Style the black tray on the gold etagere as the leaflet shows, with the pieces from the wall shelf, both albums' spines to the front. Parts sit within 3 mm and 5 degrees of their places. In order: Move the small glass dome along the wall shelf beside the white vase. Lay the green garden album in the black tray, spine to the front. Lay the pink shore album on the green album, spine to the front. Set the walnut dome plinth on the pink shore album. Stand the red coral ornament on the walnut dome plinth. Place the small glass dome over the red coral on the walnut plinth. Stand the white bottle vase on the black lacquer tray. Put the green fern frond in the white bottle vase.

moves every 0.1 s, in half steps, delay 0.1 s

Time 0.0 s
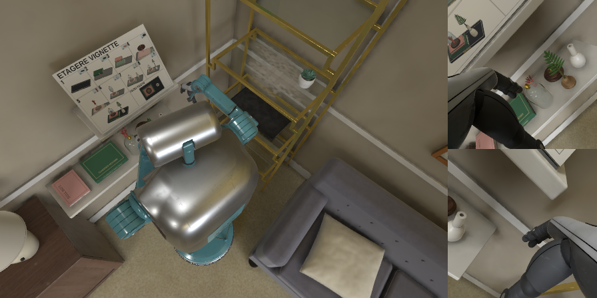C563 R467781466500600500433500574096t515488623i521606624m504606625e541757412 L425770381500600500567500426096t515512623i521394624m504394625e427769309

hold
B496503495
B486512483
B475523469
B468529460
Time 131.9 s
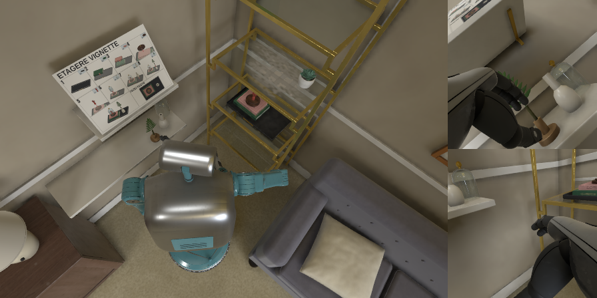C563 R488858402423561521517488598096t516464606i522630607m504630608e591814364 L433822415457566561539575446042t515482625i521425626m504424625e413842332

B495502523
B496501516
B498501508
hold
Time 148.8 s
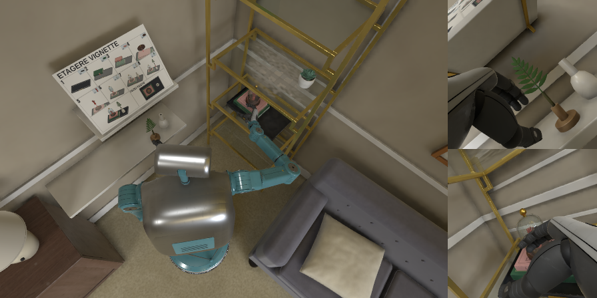C563 R545816473434539565569495573069t515507625i521589626m504593626e599797365 L425822409453566558542575449042t515482625i521425626m504424625e411842324

R396498470495484494500
R391504482495484494500e462538542
R389506487495484494500e452540548
R389508489495486494500e443542548
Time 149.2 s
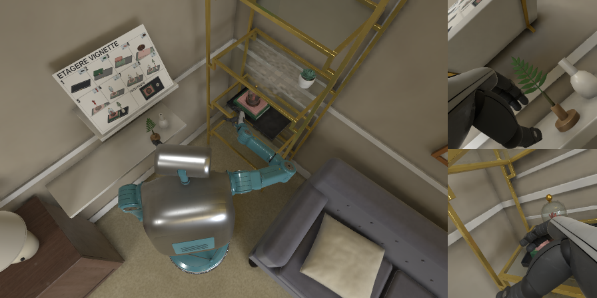C563 R523816466430545556560495580080t515499625i521594625m504594625e594802370 L425822409453566558542575449042t515482625i521425626m504424625e411842324

R389508489495486494500e436542547
R389508489495486494500e432538549
R389508489496486495500e429534546
R394508489498486495500e427528542
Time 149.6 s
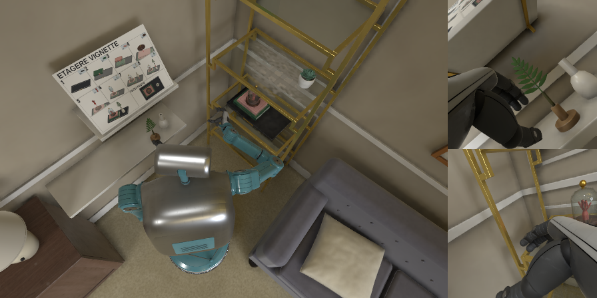C563 R499818463427550546551495586080t515499625i521594625m504594625e581811380 L425822409453566558542575449042t515482625i521425626m504424625e411842324

R399508487498488495500e427522538
R404510487496490495500e429518532
R408510487496490495500e429516528
R410510486498490495500e430512525
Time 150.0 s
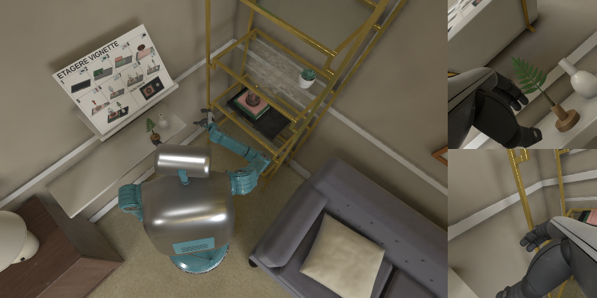C563 R477820461425554539543496590080t515499625i521594625m504594625e565816389 L425821409453566558542575449042t515482625i521425626m504424625e411842324

R410510486498490495500e429508524
R410510486496490495500e429506522
R410510486497490497500e429502517
R412510485497490497500e430500515
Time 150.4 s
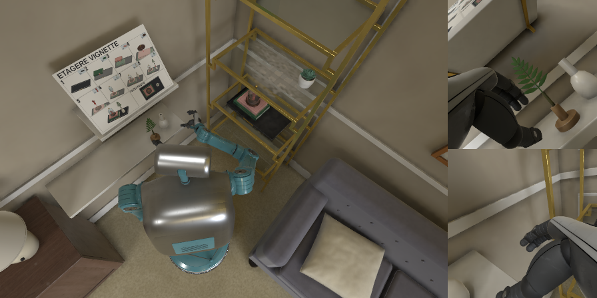C563 R458823457425558532536497593080t515499625i521594625m504594625e550818394 L425822409453566558542575449042t515482625i521425626m504424625e411842324

R416508485498490495500e431496512
R431508488498492495500e442496509
R448504493499494498500e459496506
R472504495
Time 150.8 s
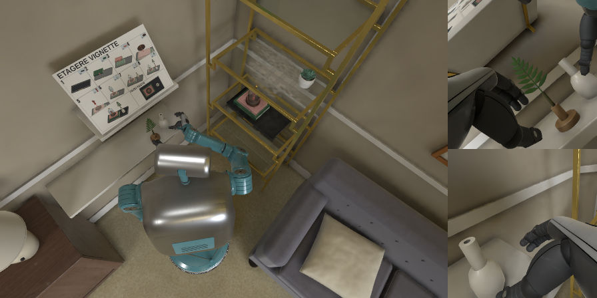C563 R440825454425561525530498595080t515499625i521594625m504594625e536818396 L425822409453566558542575449042t515482625i521425626m504424625e411842324

hold
hold
hold
R495506502
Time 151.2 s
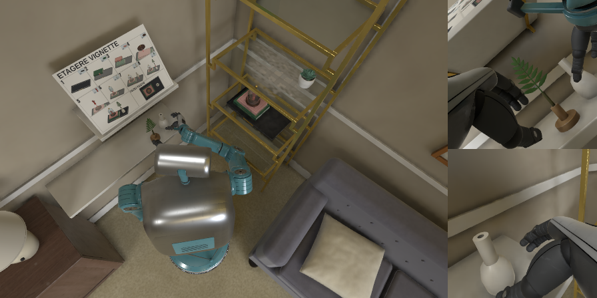C563 R437825454424561524529498596080t515499625i521594625m504594625e533818397 L425822409453566558542575449042t515482625i521425626m504424625e411842324

R485512505
R475518507
R470522507
R467524509
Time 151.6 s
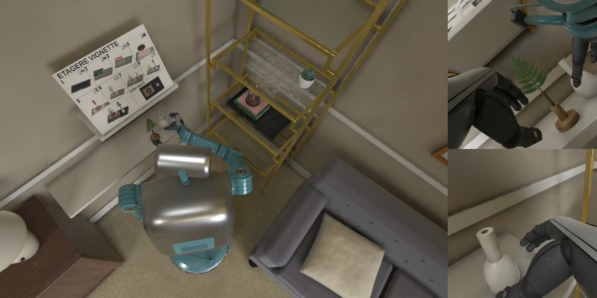C563 R433828455424561524528498596080t515499625i521594625m504594625e530818396 L425822409453566558542575449042t515482625i521425626m504424625e411842324

R468526508
R473522508
R477518506
R482512504
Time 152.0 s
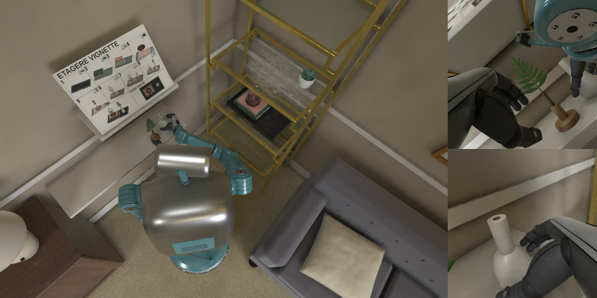C563 R427833457424561524529498596080t515499625i521594625m504594625e523818395 L425822409453566558542575449042t515482625i521425626m504424625e411842324

R490508502
hold
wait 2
Rt500504500i500494500m500495500
hold
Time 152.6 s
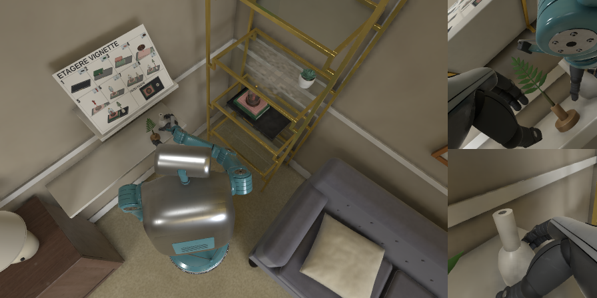C563 R425834457424561524529498596080t515499625i521594625m504594625e521818395 L425822409453566558542575449042t515482625i521425626m504424625e411842324

Rt500504500i500494500m500495500
Rt500504500i500494500m500495500
Rt499504500i500494500m500495500
Rt499504500i500495500m500495500
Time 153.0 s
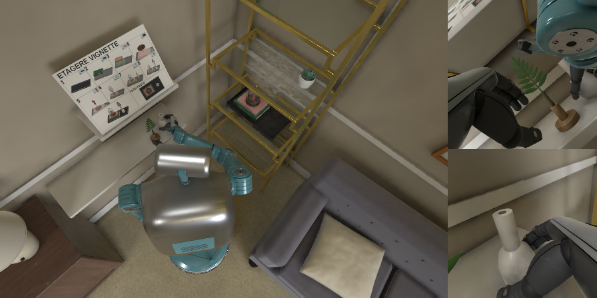C563 R425834457424561524529498596068t516504625i521586625m504588626e521818395 L425822409453566558542575449042t515482625i521425626m504424625e411842324

Rt500504500i500495500m500495500
Rt500504500i500499500m500495500
Rt500504500i500501500m500501500
Rt500504500
